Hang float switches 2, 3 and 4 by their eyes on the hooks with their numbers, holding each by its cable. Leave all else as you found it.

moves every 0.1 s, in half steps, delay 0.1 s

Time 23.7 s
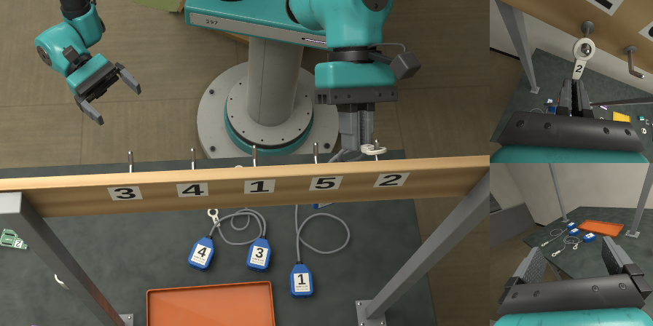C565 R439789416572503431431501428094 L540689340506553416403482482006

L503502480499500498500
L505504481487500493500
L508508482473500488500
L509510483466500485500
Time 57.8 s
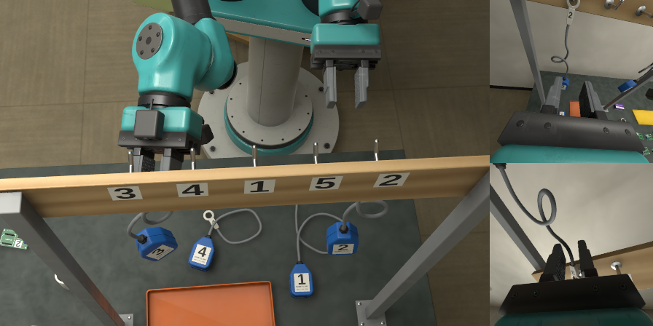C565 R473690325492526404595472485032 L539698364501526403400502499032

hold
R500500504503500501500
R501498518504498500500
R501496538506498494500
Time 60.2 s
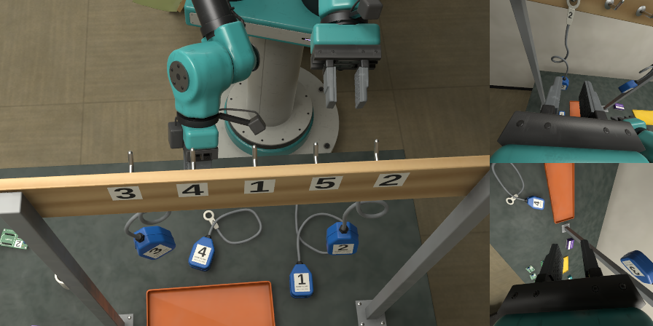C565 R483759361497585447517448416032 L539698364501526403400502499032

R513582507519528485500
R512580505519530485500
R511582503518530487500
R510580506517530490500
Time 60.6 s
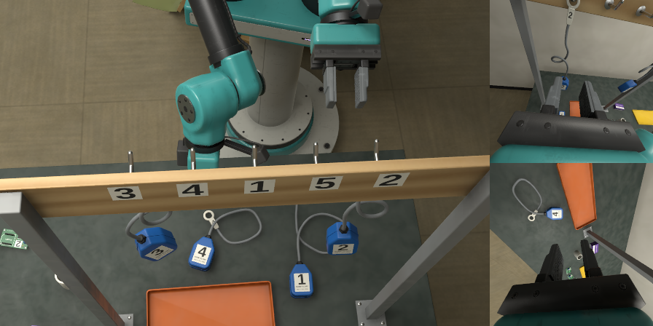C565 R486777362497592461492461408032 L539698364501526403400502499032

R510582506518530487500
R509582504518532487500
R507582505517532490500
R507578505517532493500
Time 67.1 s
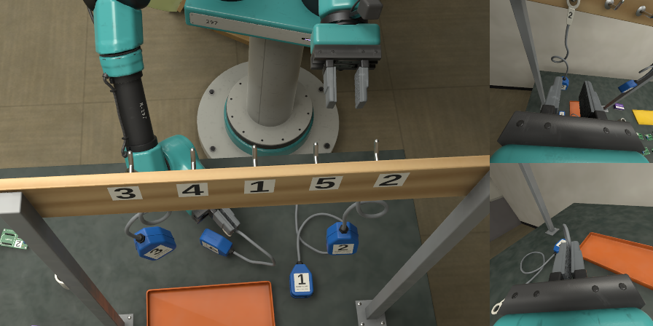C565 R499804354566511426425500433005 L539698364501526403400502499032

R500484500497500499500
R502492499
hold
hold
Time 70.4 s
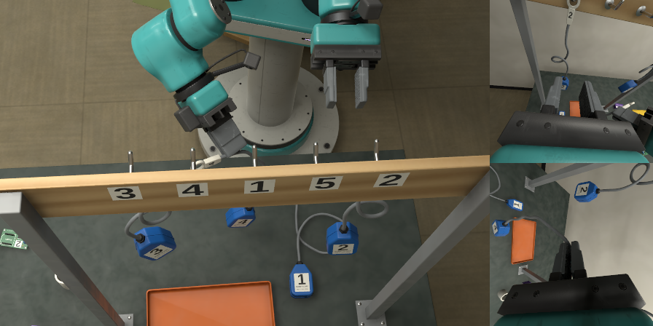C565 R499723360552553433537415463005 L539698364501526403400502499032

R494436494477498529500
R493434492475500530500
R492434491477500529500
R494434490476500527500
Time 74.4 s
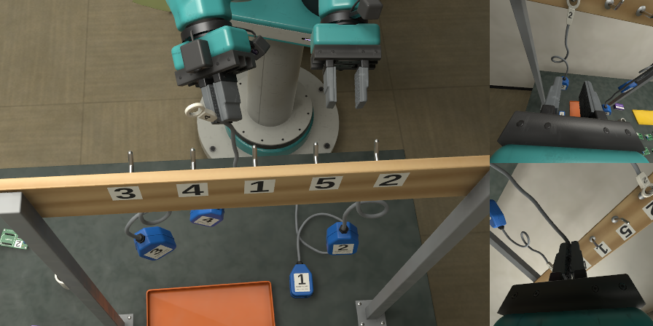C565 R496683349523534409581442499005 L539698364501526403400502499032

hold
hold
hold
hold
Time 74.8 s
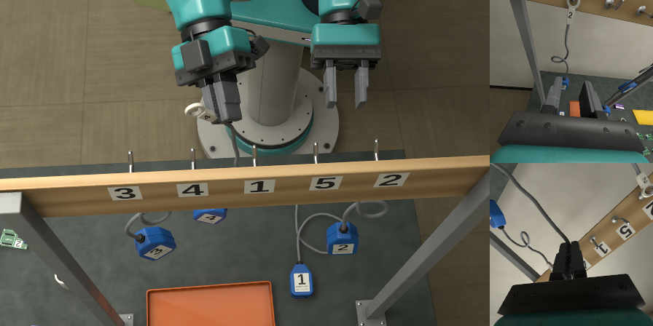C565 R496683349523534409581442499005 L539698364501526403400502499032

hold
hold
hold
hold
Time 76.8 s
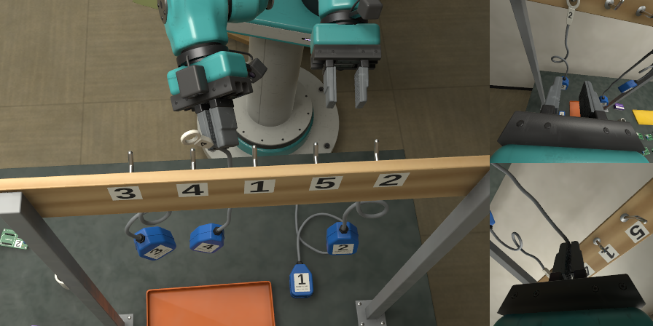C565 R495684339523534409582442500005 L539698364501526403400502499032

R504504475
R503506480
R501510486
R500512488
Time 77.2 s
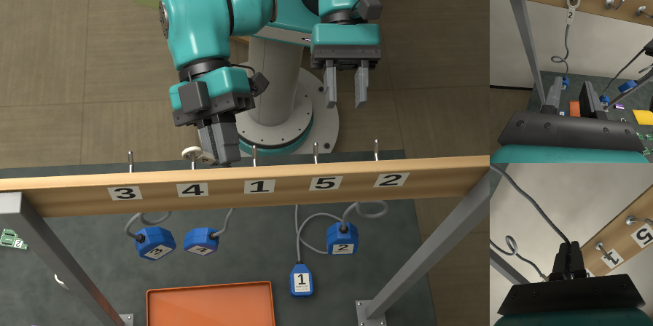C565 R496686334523534409582442499005 L539698364501526403400502499032

R502512487
R501508486
R500502484
R502500483
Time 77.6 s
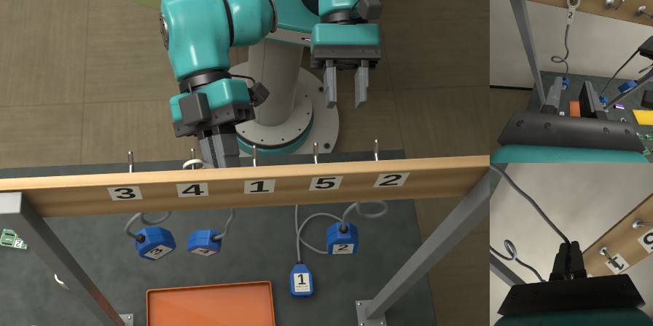C565 R496687331523534409582442499005 L539698364501526403400502499032

R501502486501500502500
R497504490500500509500
R492508493498500517500
R489510497497500520500
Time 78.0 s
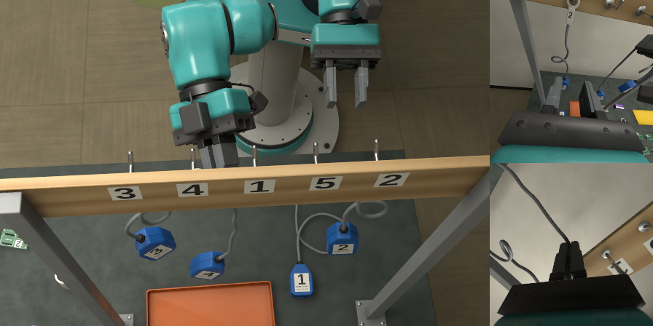C565 R495688329521535409585448500005 L539698364501526403400502499032

R489510497498502517500
R494506497499500510500
hold
hold
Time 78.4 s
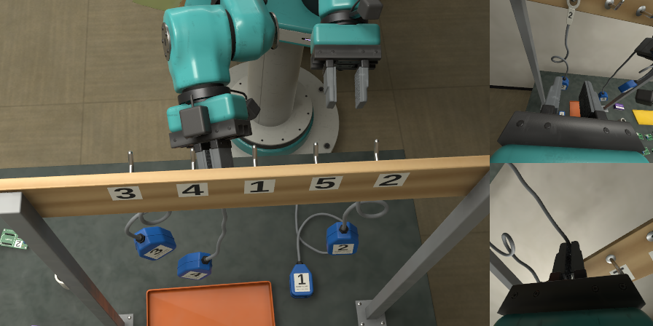C565 R494690328518536408589455500005 L539698364501526403400502499032

hold
hold
hold
hold
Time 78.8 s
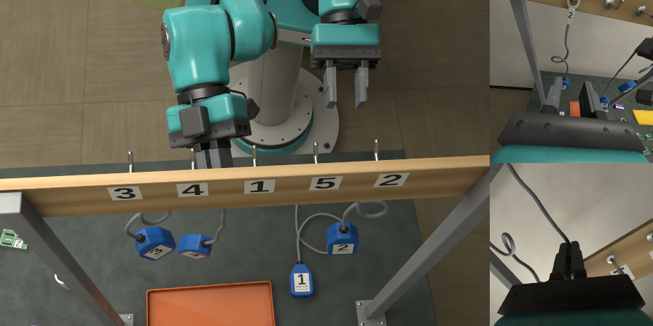C565 R494690328518536408589455500005 L539698364501526403400502499032

hold
hold
hold
hold
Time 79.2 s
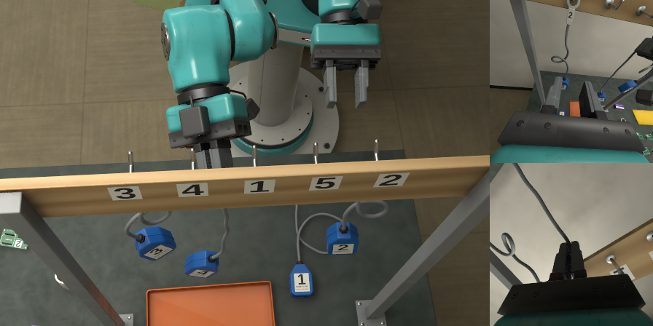C565 R494690328518536408589455500005 L539698364501526403400502499032

hold
hold
hold
hold
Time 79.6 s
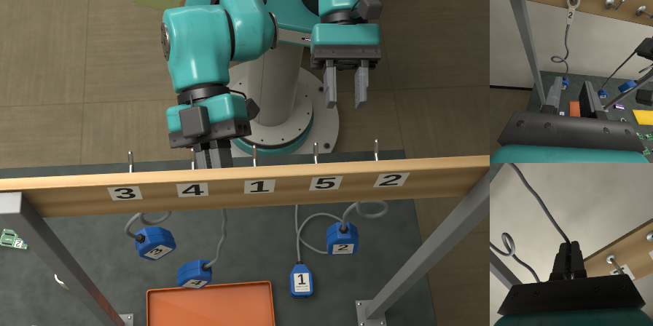C565 R494690328518536408589455500005 L539698364501526403400502499032

hold
hold
hold
hold
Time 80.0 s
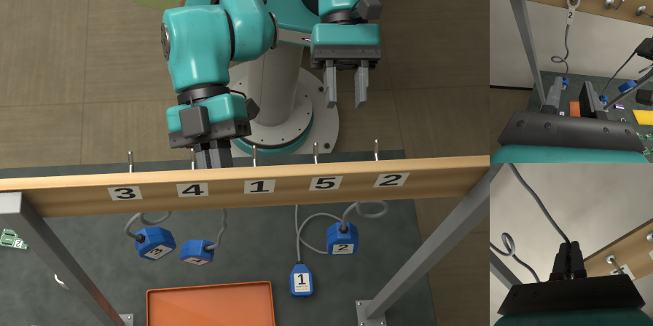C565 R494690328518536408589455500005 L539698364501526403400502499032

hold
hold
hold
hold
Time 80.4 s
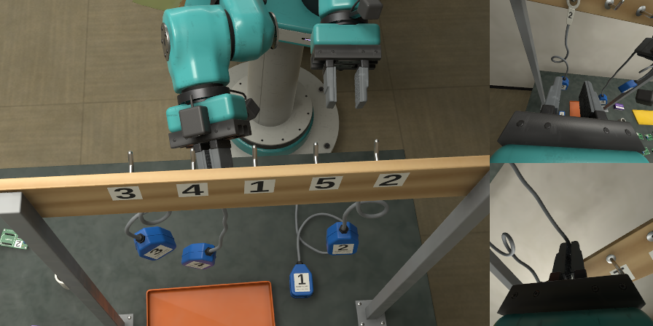C565 R494690329518536408589455500005 L539698364501526403400502499032

hold
hold
hold
hold
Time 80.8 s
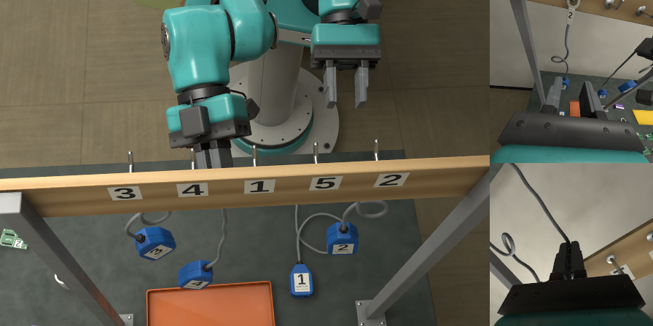C565 R494690328518536408589455500005 L539698364501526403400502499032

hold
hold
hold
hold
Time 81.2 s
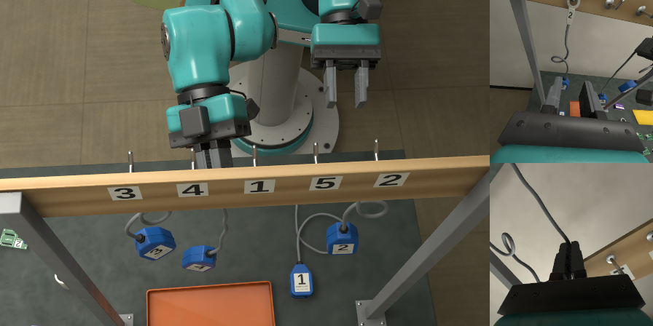C565 R494690328518536408589455500005 L539698364501526403400502499032

hold
hold
hold
hold
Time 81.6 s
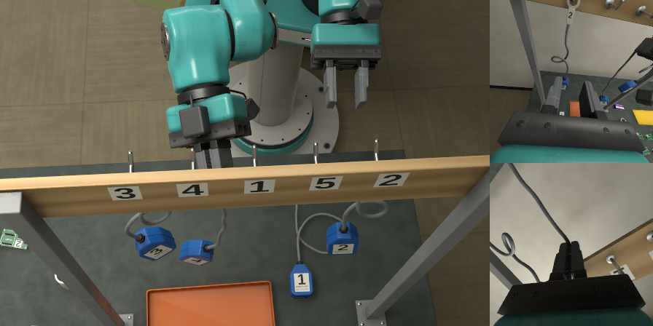C565 R494690328518536408589455500005 L539698364501526403400502499032

hold
hold
hold
hold
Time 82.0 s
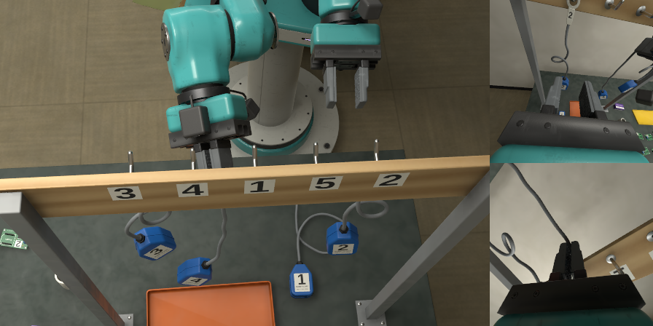C565 R494690328518536408589455500005 L539698364501526403400502499032

hold
R500500500501500502527
hold
hold
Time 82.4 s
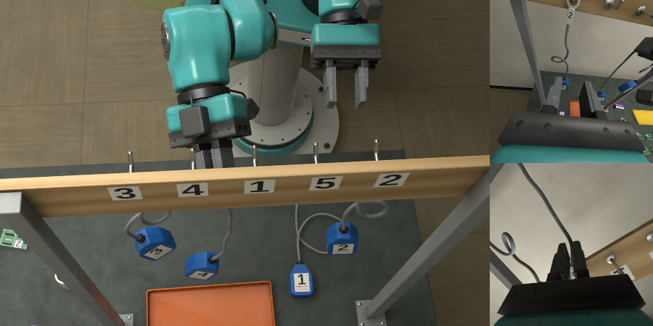C565 R494690328518536409590455500019 L539698364501526403400502499032

hold
hold
hold
R501500502
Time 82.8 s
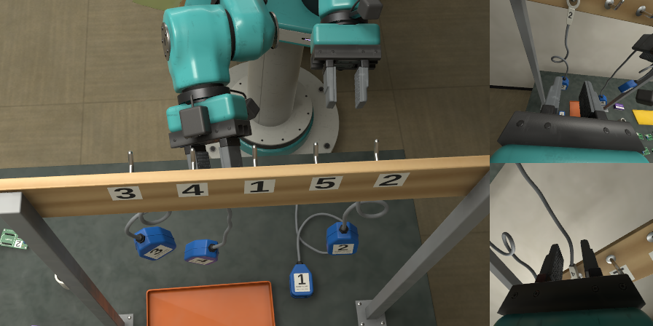C565 R494690328518536409590455500032 L539698364501526403400502499032

R499498507
R496496518
R495496535
R494498551499500498524
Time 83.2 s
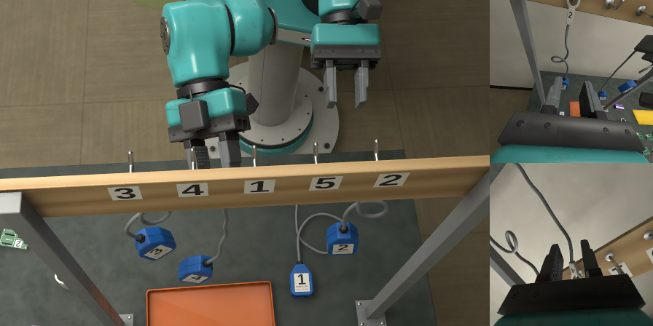C565 R493689333518536409590456500032 L539698363501526403400502499032

R493500561
R493502566500500500500
R493504566
R493508566
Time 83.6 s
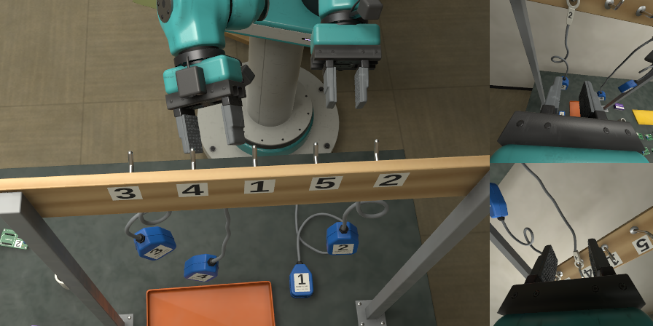C565 R492689346518536408589455500056 L539698364501526403400502499032

R493510561
R495510556
R494508542
R497506527
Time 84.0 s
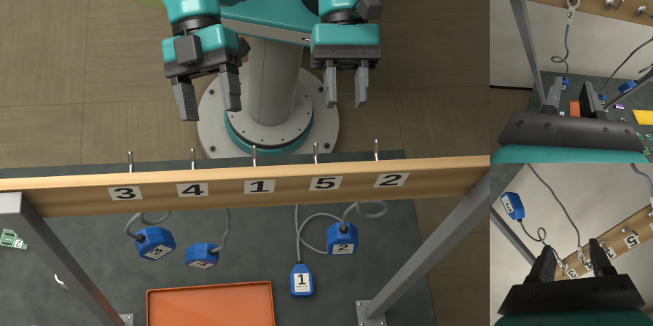C565 R490691358518536408589455500056 L539698364501526403400502499032

R498506513
hold
R500502500
hold
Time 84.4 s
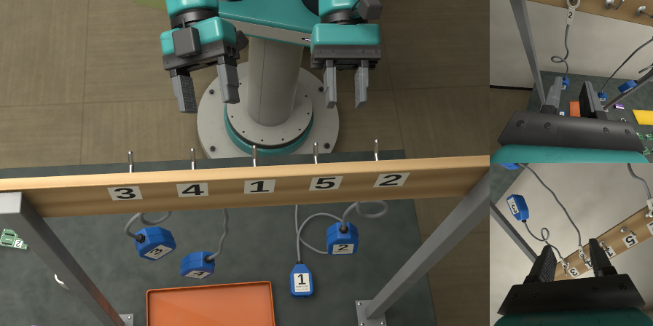C565 R490692360518536408589455500056 L539698364501526403400502499032

hold
hold
hold
hold
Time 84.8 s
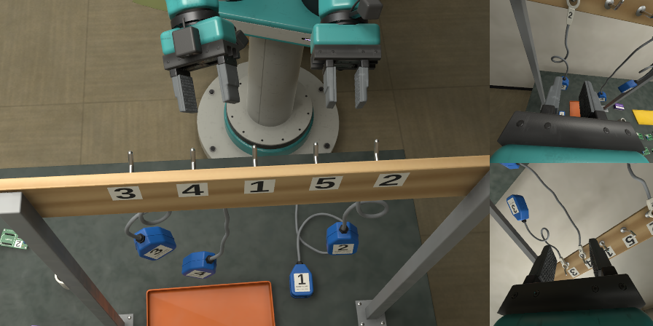C565 R490692360518536408589455500056 L539698364501526403400502499032

hold
hold
hold
hold
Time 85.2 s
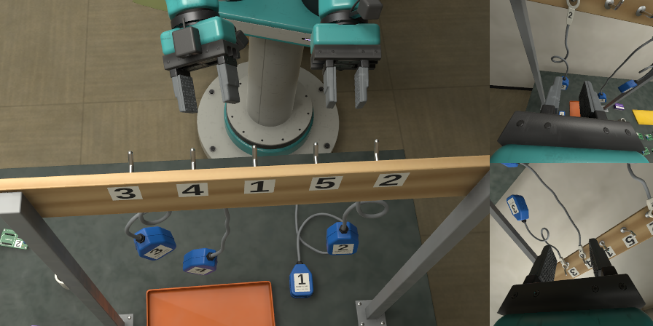C565 R490692360518536408589455500056 L539698364501526403400502499032

hold
hold
hold
hold
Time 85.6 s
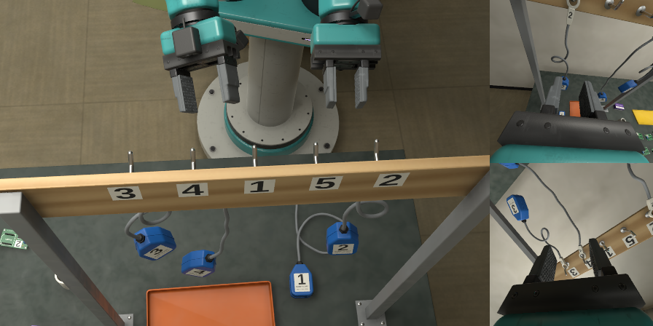C565 R490692360518536408589455500056 L539698364501526403400502499032

hold
hold
hold
hold
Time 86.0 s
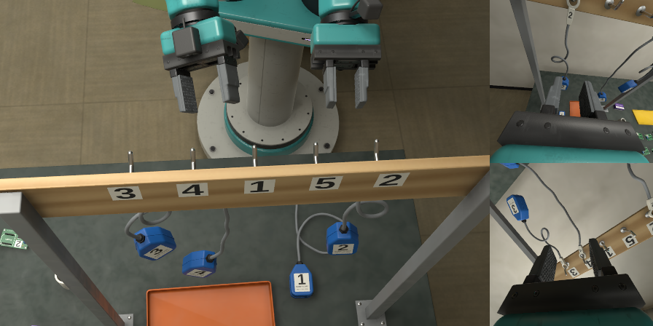C565 R490692360518536408589455500056 L539698364501526403400502499032

hold
hold
hold
hold
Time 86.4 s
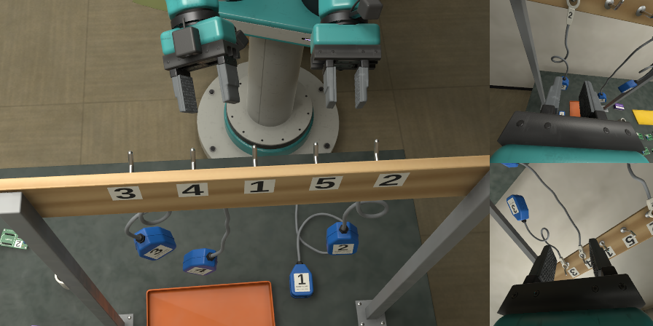C565 R490692360518536408589455500056 L539698364501526403400502499032

hold
hold
hold
hold
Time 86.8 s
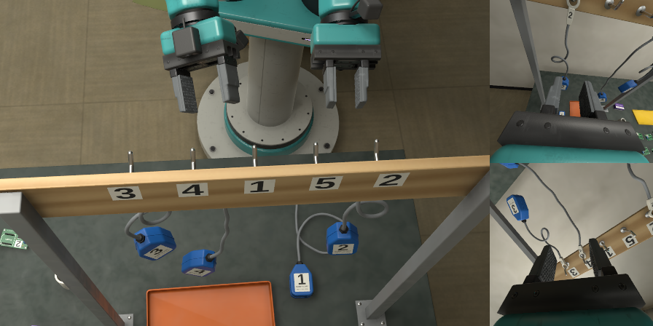C565 R490692360518536408589455500056 L539698364501526403400502499032

hold
hold
hold
hold
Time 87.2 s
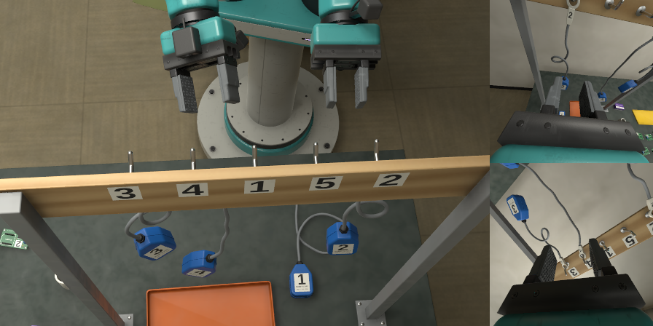C565 R490692360518536408589455500056 L539698364501526403400502499032

hold
hold
hold
hold
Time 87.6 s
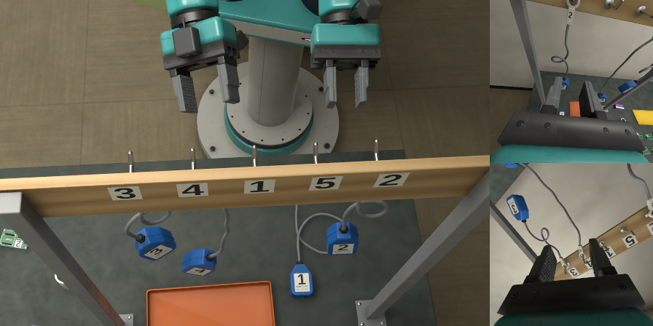C565 R490692360518536408589455500056 L539698364501526403400502499032

done
